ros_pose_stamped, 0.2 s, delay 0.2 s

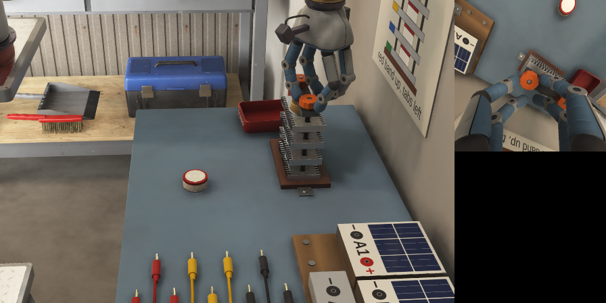R 841 -219 1002, 1 -1 -100, -58 82 -1, 30, tips 19 -24 147, 18 22 147, -18 11 143, -18 -11 143. Camera 630 -1082 1455, 7 84 -54, 100 -7 1
pose: {position: {x: 0.8414, y: -0.2188, z: 1.0019}, orientation: {x: -0.303, y: 0.953, z: -0.004, w: 0.003}}
gripper: {position: 0.0299}
thumb: {thumb_x: 0.0187, thumb_y: -0.0238, thumb_z: 0.1469}
index: {index_x: 0.0184, index_y: 0.0220, index_z: 0.1467}
middle: {middle_x: -0.0184, middle_y: 0.0105, middle_z: 0.1426}
ring: {ring_x: -0.0184, ring_y: -0.0108, ring_z: 0.1426}

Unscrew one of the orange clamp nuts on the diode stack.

pose: {position: {x: 0.8434, y: -0.2359, z: 1.0019}, orientation: {x: 0.184, y: 0.983, z: -0.003, w: 0.005}}
gripper: {position: 0.0354}
thumb: {thumb_x: 0.0188, thumb_y: -0.0254, thumb_z: 0.1471}
index: {index_x: 0.0184, index_y: 0.0256, index_z: 0.1467}
middle: {middle_x: -0.0184, middle_y: 0.0237, middle_z: 0.1459}
ring: {ring_x: -0.0184, ring_y: -0.0249, ring_z: 0.1461}
